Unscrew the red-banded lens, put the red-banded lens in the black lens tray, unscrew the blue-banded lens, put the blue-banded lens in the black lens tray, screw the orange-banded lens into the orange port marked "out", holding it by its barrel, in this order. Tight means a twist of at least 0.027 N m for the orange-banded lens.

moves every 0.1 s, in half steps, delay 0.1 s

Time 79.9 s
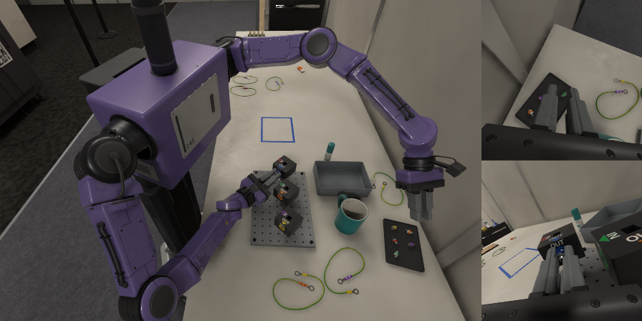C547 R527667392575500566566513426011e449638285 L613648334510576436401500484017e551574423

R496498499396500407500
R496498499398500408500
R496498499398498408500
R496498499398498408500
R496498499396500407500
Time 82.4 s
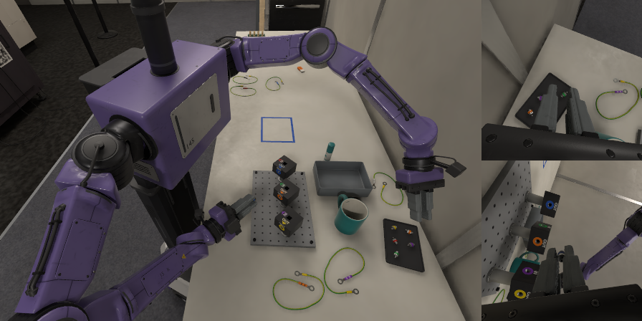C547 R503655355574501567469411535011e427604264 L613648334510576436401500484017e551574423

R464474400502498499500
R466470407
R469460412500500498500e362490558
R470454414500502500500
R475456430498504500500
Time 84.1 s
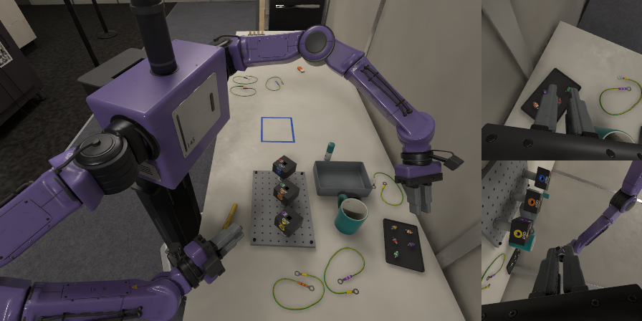C547 R496642327572500570467412533011e389594277 L615648341513576437402501480017e551574427

L503500505 B503500560
B504500567
B505500573
L500500502 B505500577
B504500580
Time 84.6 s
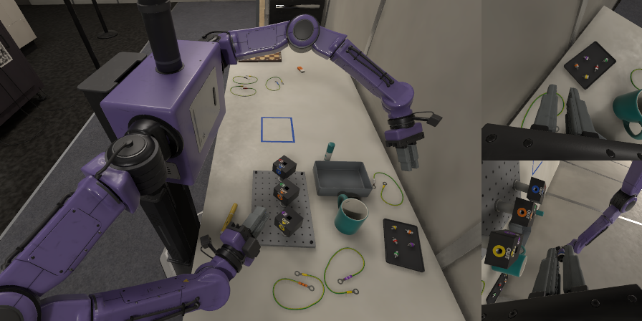C547 R512642340554500584461412525011e419594267 L626648381527576441409501459017e543573451

B504500580
B505500578
B505500574
B504500569
B504500561
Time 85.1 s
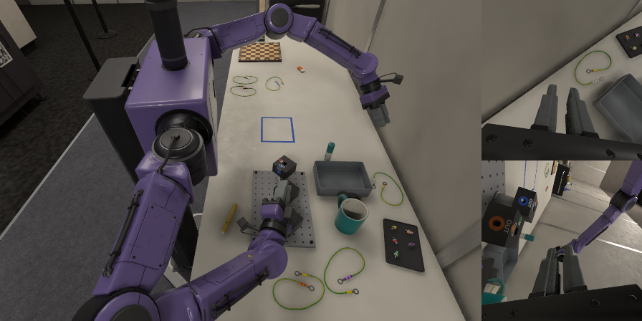C547 R528642363528500596455412513011e460594266 L625648435543576451425500434017e526573477

B503500553
B503500543
L500500498 B502500532
L501500496 B501500519
B500500508
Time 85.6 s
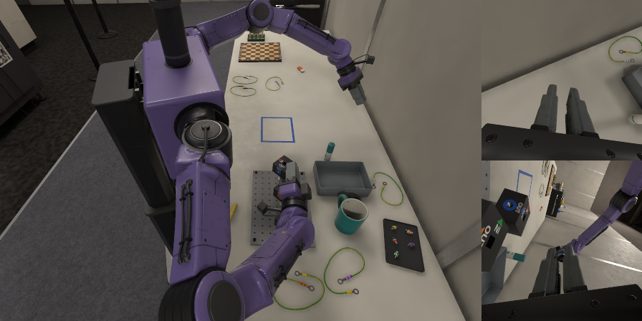C547 R535642379510500600453412505011e486594271 L617648467551576460438500422017e512573491

R499500496 L501498494
hold
hold
L500500502
hold
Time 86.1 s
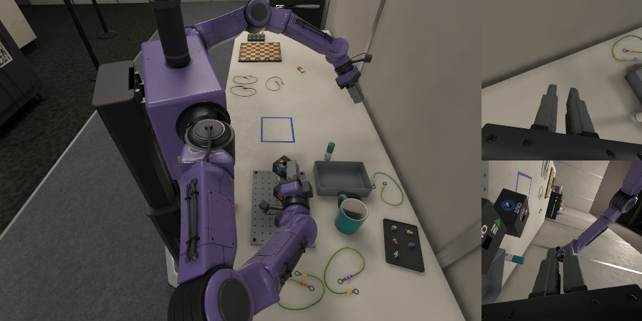C547 R535642379509500600453412504011e487594271 L617648469551576461439500421017e511574491

hold
hold
R513500491499500506500
R532502481497500514500
R561506462491502527500
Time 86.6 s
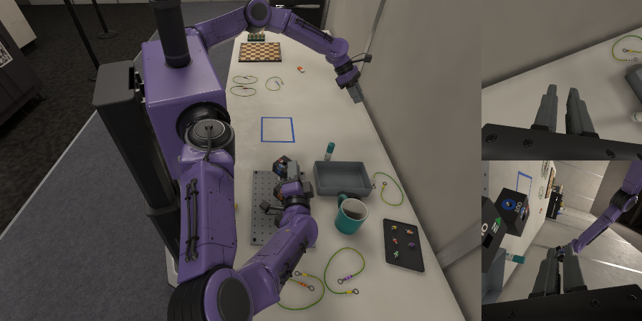C547 R536642379509501600455411504011e487594271 L616648469551576461439500421017e511573491

R586508447488502540500
R605512436485506552500
R612514432483508558500
R615516430482512563500
R615520430479516567500
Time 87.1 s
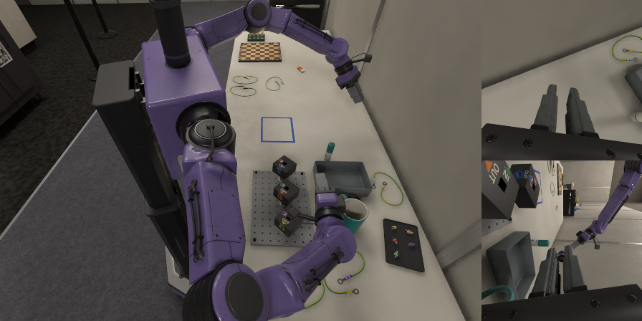C547 R556645366509514599488402515011e492592272 L616648469551576461439500421017e511573491

R612522432478520569500
R610526433478522571500
R607528434477528573500
R607532436477532575500
R605536436474538576500
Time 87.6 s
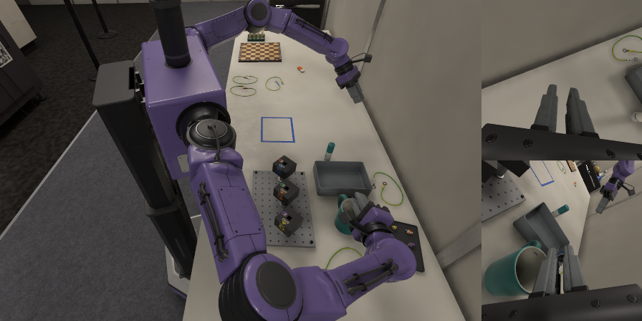C547 R581650351511535593542413528011e503592274 L616648469551576461439501421017e511573491

R601542437474540576500
R598548438473546576500
R598552440473550576500
R596554440473558574500
R593558441472562571500
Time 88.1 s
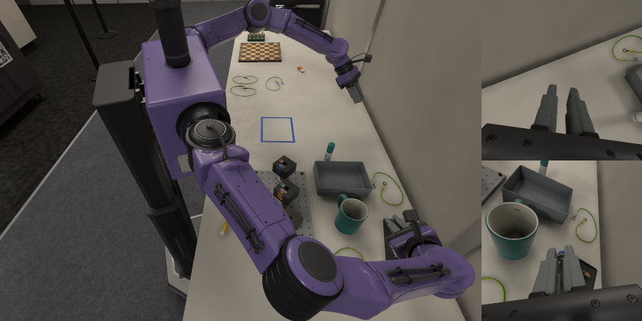C547 R603660338511558581589457518011e519593281 L616648469551576461439501421017e511573491

R589560444473562565500
R578562452475558558500e577518571
R554554466482542539500e557520558
R529544483489522520500e531520539
R510526492e514514518
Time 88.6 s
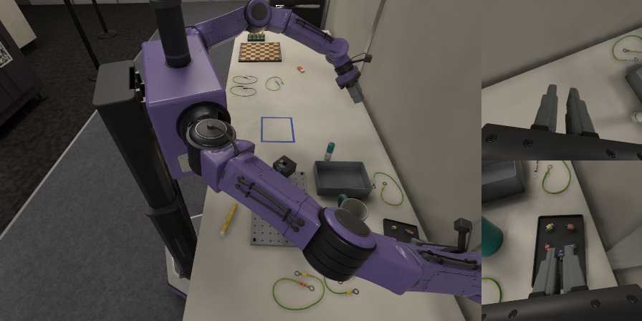C547 R619672328511575565599499483011e535596295 L617648469551576461439500421017e511573491

hold
hold
hold
hold
R500520498
R501538496
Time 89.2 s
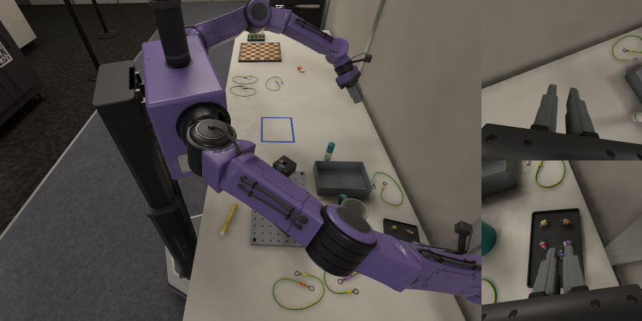C547 R620674327512576563598500482011e537598297 L617648469551576461439500421017e511574491

R501548496
R501544496
R500534498
R500524498
hold
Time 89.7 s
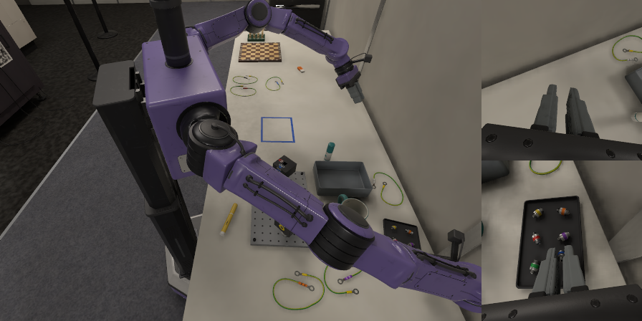C547 R620683326511576564598500482011e539603302 L617648469551576461439500421017e511574491

hold
hold
R500500500500500500510
R498500500500500500506
hold
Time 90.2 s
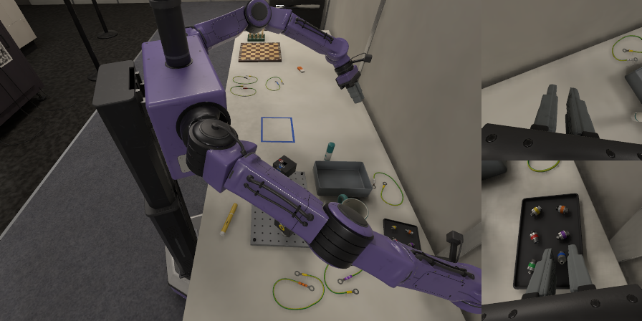C547 R620684326512576563598500482021e540604303 L617648469551576461439500421017e511574491

hold
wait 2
R500498500
R500494500
R500488502
R499470504
